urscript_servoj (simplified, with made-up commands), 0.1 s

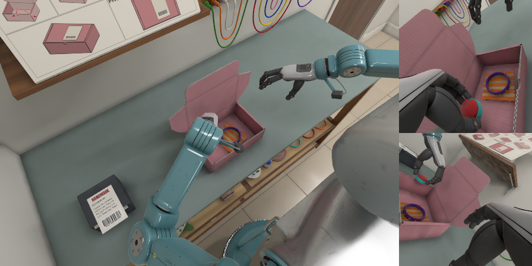R joints 40 81 -36 133 68 -34 14, 459 -231 944, 26 21 -94, 72 61 34, 88, tips 15 -5 124, 21 98 126, 4 98 125. L joints 54 22 -46 124 39 -95 28, 461 44 909, 1 -2 -100, -79 62 -2, 38, tips 15 -19 124, 22 -72 125, 4 -72 125. Torso joints 241. Base. Camera 175 276 1547, 43 -29 -86, -58 -81 -2
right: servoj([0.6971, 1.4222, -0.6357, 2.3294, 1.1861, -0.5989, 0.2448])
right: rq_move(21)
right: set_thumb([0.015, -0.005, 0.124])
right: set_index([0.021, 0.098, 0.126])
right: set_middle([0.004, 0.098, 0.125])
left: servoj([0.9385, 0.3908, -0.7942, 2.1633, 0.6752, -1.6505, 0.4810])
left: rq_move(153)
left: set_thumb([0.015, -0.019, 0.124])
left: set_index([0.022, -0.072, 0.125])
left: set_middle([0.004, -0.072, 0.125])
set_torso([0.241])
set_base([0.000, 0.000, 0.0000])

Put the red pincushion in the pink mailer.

right: set_thumb([0.015, -0.005, 0.125])
right: set_middle([0.004, 0.099, 0.125])
left: servoj([0.9535, 0.3487, -0.8244, 2.1336, 0.6565, -1.6439, 0.4755])
left: rq_move(193)
left: set_thumb([0.016, -0.032, 0.121])
left: set_index([0.021, -0.063, 0.123])
left: set_middle([0.004, -0.068, 0.124])
